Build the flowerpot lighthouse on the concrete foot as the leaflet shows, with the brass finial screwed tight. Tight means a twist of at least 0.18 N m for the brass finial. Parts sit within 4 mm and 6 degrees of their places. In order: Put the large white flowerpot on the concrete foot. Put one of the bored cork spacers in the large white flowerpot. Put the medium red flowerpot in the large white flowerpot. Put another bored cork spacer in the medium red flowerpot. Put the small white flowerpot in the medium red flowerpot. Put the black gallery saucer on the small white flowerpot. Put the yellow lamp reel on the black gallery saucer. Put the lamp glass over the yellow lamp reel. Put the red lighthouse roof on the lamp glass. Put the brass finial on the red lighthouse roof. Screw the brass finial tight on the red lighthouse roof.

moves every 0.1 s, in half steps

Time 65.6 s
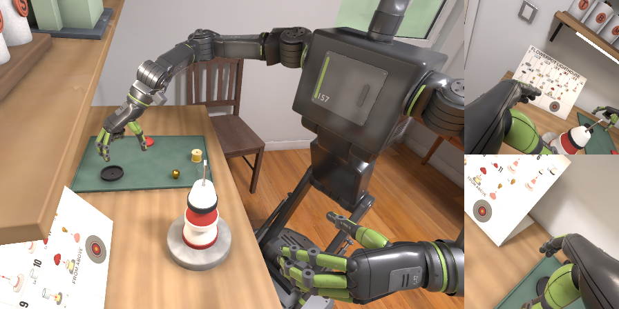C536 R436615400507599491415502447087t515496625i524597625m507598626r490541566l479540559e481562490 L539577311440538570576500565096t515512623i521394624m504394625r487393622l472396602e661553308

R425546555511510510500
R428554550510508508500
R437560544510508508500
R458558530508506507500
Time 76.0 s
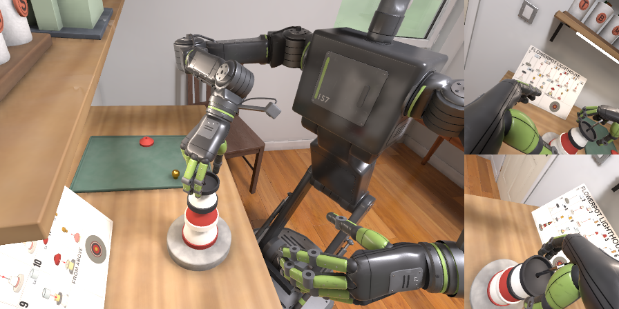C536 R498596359500600500452500412071t514504624i524590626m506592625r490543556l478542551e476557450 L539577311440538570576500565096t515512623i521394624m504394625r487393622l472396602e661554308

R495454540499526502500m500499500r500498507l501498505
R493470563500532500500r500499504l500500503
R491490571500536500500r500501503l500500503
R490506568500536500500r500500502l500500502
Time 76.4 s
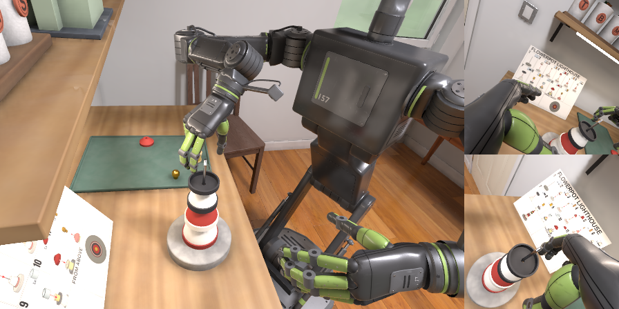C536 R496588370500600500433500426075t515502624i524592626m506592625r490541563l478540557e475554455 L539577311440538570576500565096t515512623i521394624m504394625r487393622l472396602e661554308

R492516563500536500500r500500502
R493518559500536500500l500500501
R496518556500536500500r500499501l500500501
R495518553500534500500r500499501
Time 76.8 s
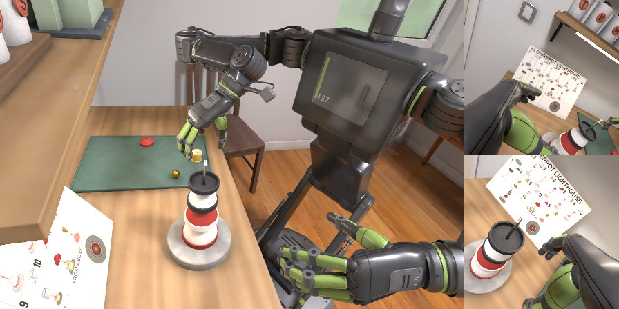C536 R494592383500600499415499447075t515502624i524592626m506592625r490541565l478540558e475556461 L539577311440538570576500565096t515512623i521394624m504394625r487393622l472396602e661554308

R495518553502534501500r500499501e498496518
R495518551502536501500l501499501e498486512
R494518549500536500500e497482514
R494520549500536500500e501488511
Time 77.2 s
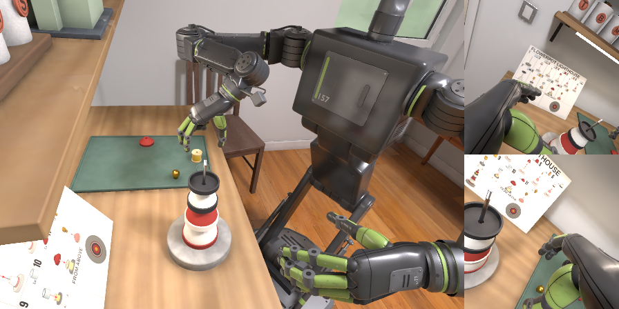C536 R493597394499600500404499472075t515502624i524592626m506592625r490540566l479539559e475554465 L539577311440538570576500565096t515512623i521394624m504394625r487393622l472396602e661554308

R494518549500534500500e500486513
R495518547500534500500e501486509
R494520549503536499500e498486512
R495518547501536498500e501486509
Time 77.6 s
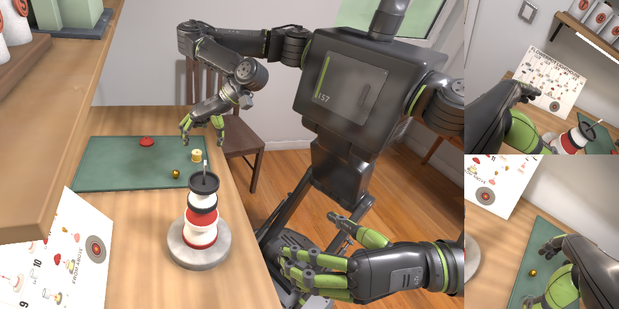C536 R492601404500600500400500498075t515502624i524592626m506592625r490540566l479539560e475551467 L539577311440538570576500565096t515512623i521394624m504394625r487393622l472396602e661553308

R494520549500536500500e499486515
R494518549500536500500e502490513
R494520549500536500500e502492513
R494520549500534500500e501486515
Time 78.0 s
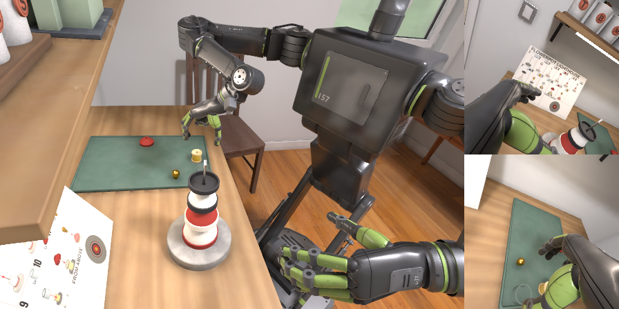C536 R490606414500600500403500526075t515502624i524592626m506592625r490540566l479539560e475548471 L539577311440538570576500565096t515512623i521394624m504394625r487393622l472396602e661553308

R496520549502534501500e501492517
R495520553502536501500e500492519
R493524552500536500500e505486523
R492526554500536500500e504482527
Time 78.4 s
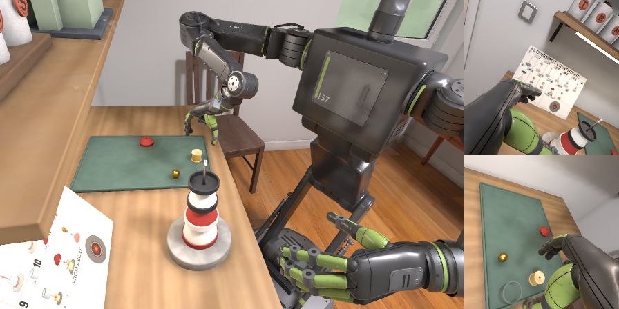C536 R489611425500600500414500551075t515502624i524592626m506592625r490540566l479539560e476546476 L539577311440538570576500565096t515512623i521394624m504394625r487393622l472396602e661553308

R493528557500536500500e506488527
R495530559500536500500e507502534
R494538561500534500500e509516541
R495548559500532500500
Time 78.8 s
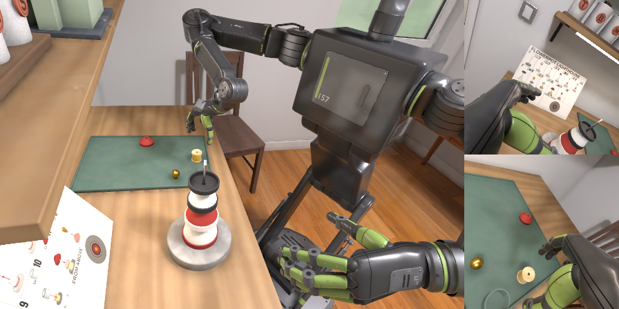C536 R487619437500600500431500572075t515502624i524592626m506592625r490540566l479539560e477546483 L539577311440538570576500565096t515512623i521394624m504394625r487393622l472396602e661553308

R495550545500526500500
R497544527500520500500
R499526510500510500500
hold
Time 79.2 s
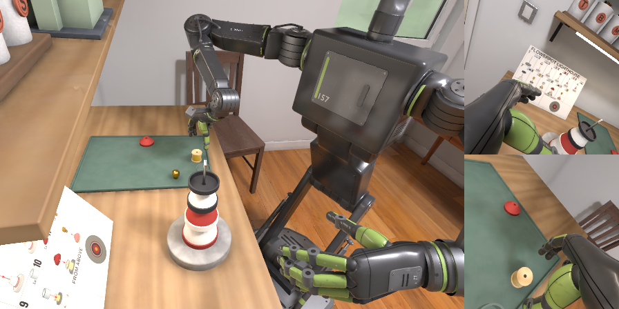C536 R486628443500600500442500582075t515502624i524592626m506592625r490540566l479539560e478550487 L539577311440538570576500565096t515512623i521394624m504394625r487393622l472396602e661554308

hold
R501498503500500500500
R501500503t500505500i500496500m500495500
R501508503
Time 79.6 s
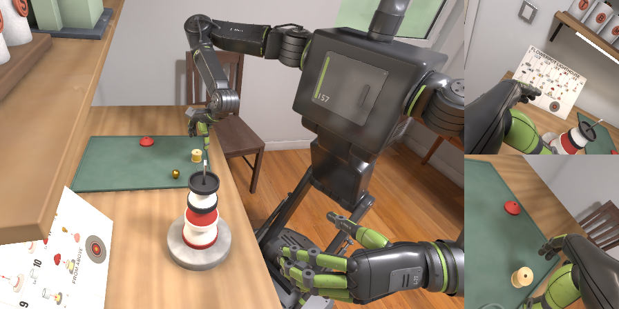C536 R486628443500600500442500582071t515504624i524590626m506589625r490540566l479539560e478551487 L539577311440538570576500565096t515512623i521394624m504394625r487393622l472396602e661554308

R499516504i500496500m500495500
R496526505t500504500i500496500m500495500
R496536505t500504500i500496500m500495500
R497540503t500504500i500495500m500495500
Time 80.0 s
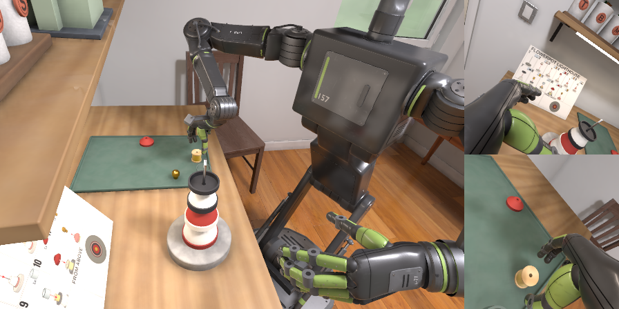C536 R485634444500600500443500582061t515508624i524585626m506584625r490540566l479539560e478553486 L539577311440538570576500565096t515512623i521394624m504394625r487393622l472396602e661554308

R497538503t500504500i500495500m500495500
R499534502t500504500i500495500m500495500
R501528503t500504500i500495500m500495500
R501518503t500504500i500495500m500495500
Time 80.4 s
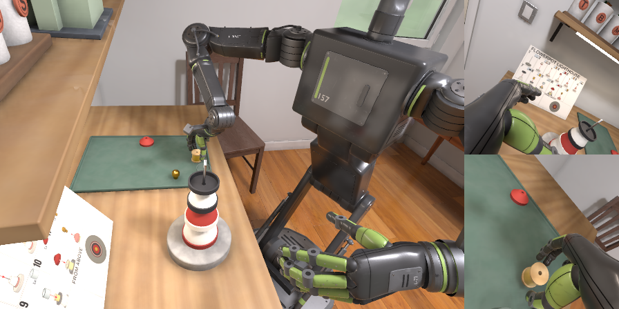C536 R485642444500600500443500582049t515514624i524578626m506577625r490540566l479539560e478557483 L539577311440538570576500565096t515512623i521394624m504394625r487393622l472396602e661554308

R501510503t500504500i500495500m500495500
Rt500504500i500495500m500495500
Rt500504500i500494500m501495500
R502500501t500504500i500494500m501495500
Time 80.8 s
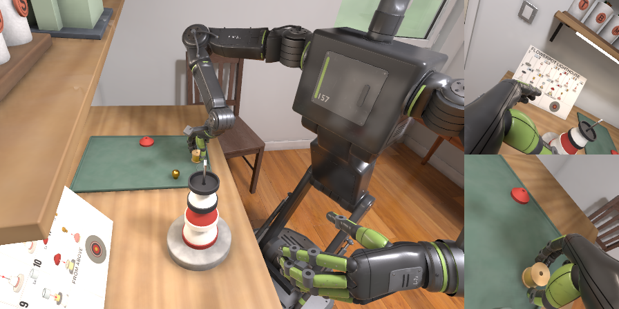C536 R485643444500600500443500582039t515518624i524572626m506571625r490540566l479539560e478557483 L539577311440538570576500565096t515512623i521394624m504394625r487393622l472396602e661553308

Rt500505500i500494500m500495500
Rt500505500i500494500m500495500
Rt499500500i500494500m500497500
Rt500505499i499498499m500498499
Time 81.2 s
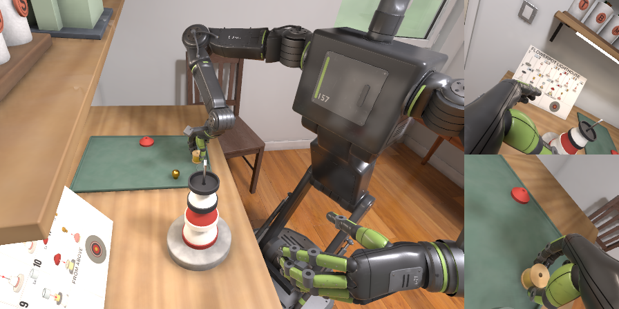C536 R485643444500600500443500582032t515519625i524566626m507567626r490540566l479539560e478557483 L539577311440538570576500565096t515512623i521394624m504394625r487393622l472396602e661553308

Rt501512498i499496499m500496498r500501498l500500498
Rt502520496i499494498m499493497r500500497
Ri499492498r500500497l501500497
Rt502519496i499490497m499490497r500500497
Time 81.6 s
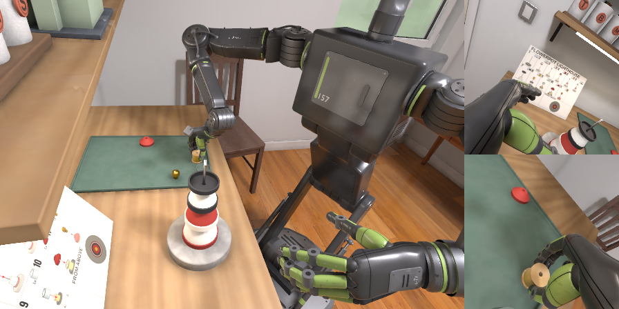C536 R485644444500600500443500582030t515522624i524567626m506567625r490540563l479539557e478557483 L539577311440538570576500565096t515512623i521394624m504394625r487393622l472396602e661554308

R499494502500498500500i499489497r500500497l501501497
R500470500500492500500m500491497r500500497
R500444494500486500500t501516497i499491498m500493498r500500497l500500498e500470513
R498424482500476500500t501514497i499493498m500494498r500501497l500500498e499460515
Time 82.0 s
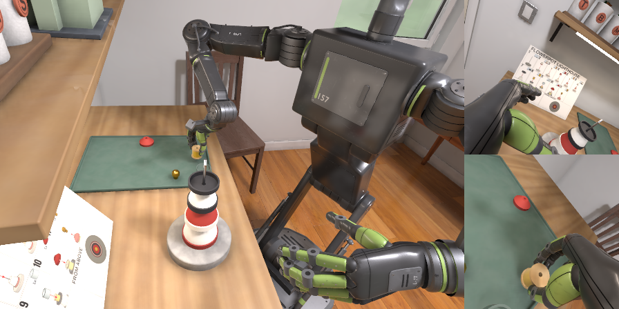C536 R485635443500600500436500577030t515522625i524566626m506566626r490540559l479540554e478554485 L539577311440538570576500565096t515512623i521394624m504394625r487393622l472396602e661554308

R494414473500468500500t501515497l500500498e501458509
R493416466500464500500r500501498l500501498
R491424463500464500500t501517496i498491498m500493497
R494434462502464501500t501518496m500492497r499501499l500501499
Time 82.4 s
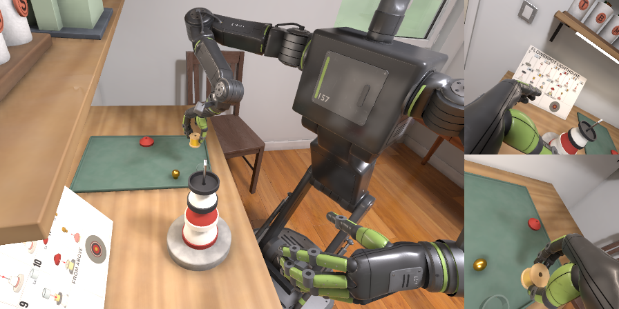C536 R483618435500600500418500557030t515522625i524567626m506566625r490541557l479541552e478546487 L539577311440538570576500565096t515512623i521394624m504394625r487393622l472396602e661553308

R494438460502464501500l500501499
R495442458500464500500t500514497i499493498m500494498r499501499
R495446458498464499500r500501499
R498450457498464499500r500501499
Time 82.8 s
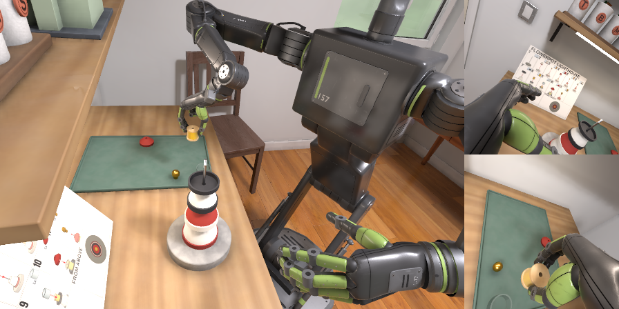C536 R482606426500600500405500532030t515522625i524567626m506566625r490542556l478542551e478540486 L539577311440538570576500565096t515512623i521394624m504394625r487393622l472396602e661554308

R498452457500464500500t501514497
R500452458500464500500
R500454458500464500500
R500456456500464500500
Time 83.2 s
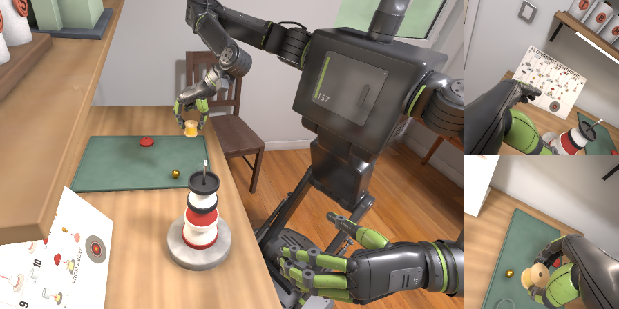C536 R481596416500600501400500505030t515521625i524567626m506566625r490543556l478542551e479535485 L539577311440538570576500565096t515512623i521394624m504394625r487393622l472396602e661553308

R502458456500464500500e503474492
R505458455498464499500
R505460455498464499500
R505460455500464500500
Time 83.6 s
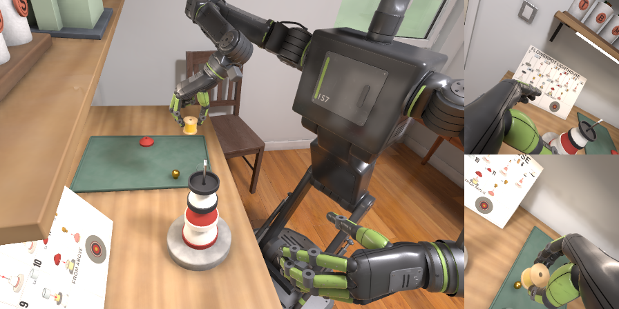C536 R482588406500600501403500477030t515521625i524567626m506566625r490543556l478542551e479530483 L539577311440538570576500565096t515512623i521394624m504394625r487393622l472396602e661554308

R507462454500464500500
R510462451497464501500
R512462451498464499500
R515462450500464500500
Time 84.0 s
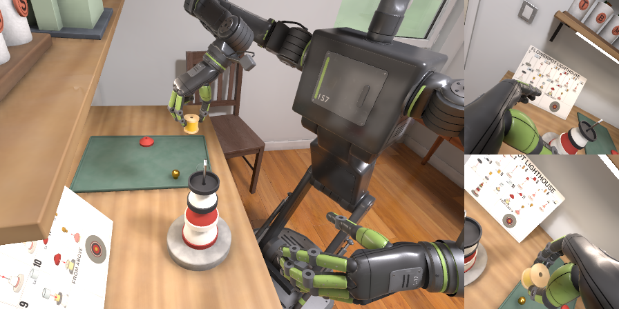C536 R485580395500600501412500452030t515521625i524567626m506566625r490543556l478542551e479527479 L539577311440538570576500565096t515512623i521394624m504394625r487393622l472396602e661554308

R516464446500464500500
R519466443498464499500
R522466440498464499500t501515497i499492498e499482464
R526470437500466500500e500478456
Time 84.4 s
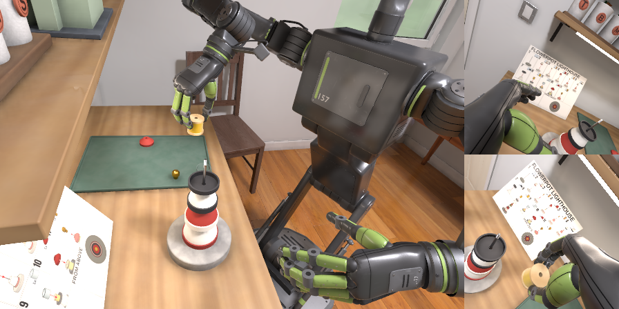C536 R489572381500600501429500430030t515522625i524567626m506566625r490543556l478542551e479523472 L539577311440538570576500565096t515512623i521394624m504394625r487393622l472396602e661554308

R530472430498464499500t501514497i499493498e501482448
R534480423498464499500
R533490420500468500500t501515497i499492498
R526500429500474500500t501517496m500493497
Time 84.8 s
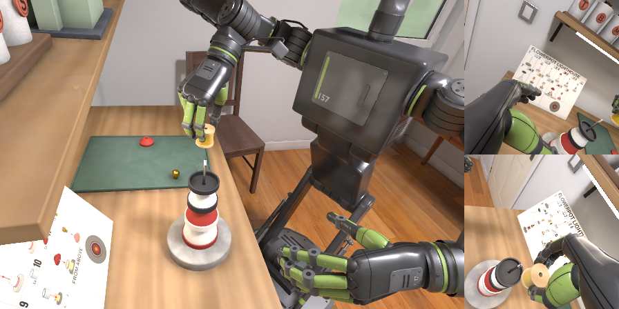C536 R496569364500600501449501414030t515522625i524566625m506566625r490543556l478542551e479520459 L539577311440538570576500565096t515512623i521394624m504394625r487393622l472396602e661553308

R518506447498482499500t501518496i499491498m500492497
R509504473t501519495i498490497
R503500497497498501500t501516497i499491498m500493498
R500498506t501514497i499493498m500494498
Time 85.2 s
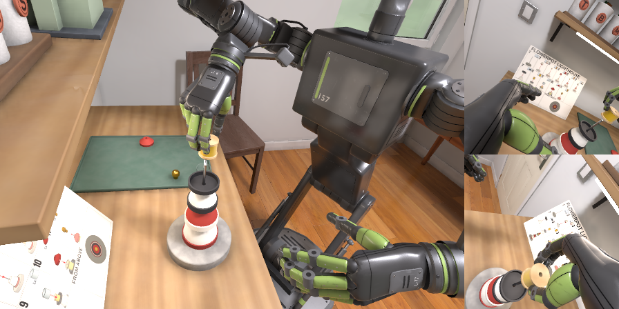C536 R498570359500600500454500411030t515522625i524567626m507566625r490543556l478542551e479521452 L539577311440538570576500565096t515512623i521394624m504394625r487393622l472396602e661553308

hold
hold
hold
R496508501
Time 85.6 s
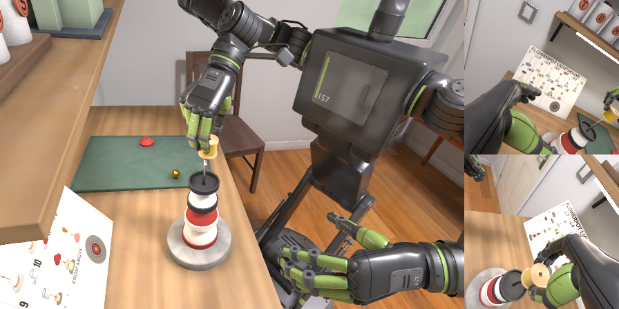C536 R498570359500600500454500411030t515522625i524567626m507566625r490543556l478542551e479521452 L539577311440538570576500565096t515512623i521394624m504394625r487393622l472396602e661553308

R491518501
R492520504
R499518504
R501522503
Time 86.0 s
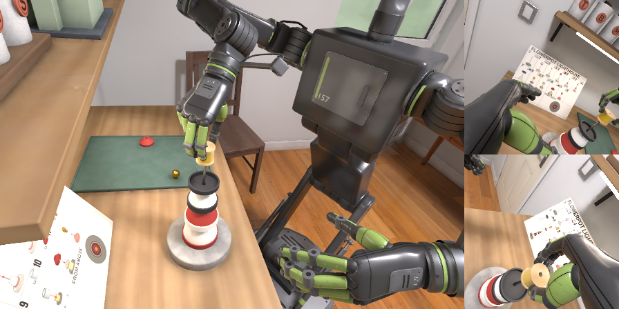C536 R496575358500600500454500411030t515522625i524567625m507566625r490543556l478542551e479523452 L539577311440538570576500565096t515512623i521394624m504394625r487393622l472396602e661553308

R501530503
R501548504
R501564504
R501556504
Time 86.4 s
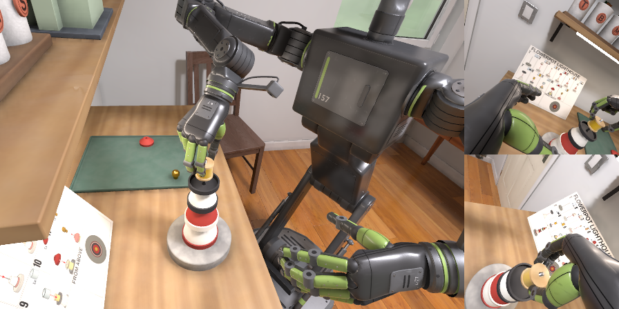C536 R497587358500600500454500411030t515522625i524567625m507566625r490543556l478542551e477528451 L539577311440538570576500565096t515512623i521394624m504394625r487393622l472396602e661553308

R501538503e497514495
R501524504
R503516503
R501508503
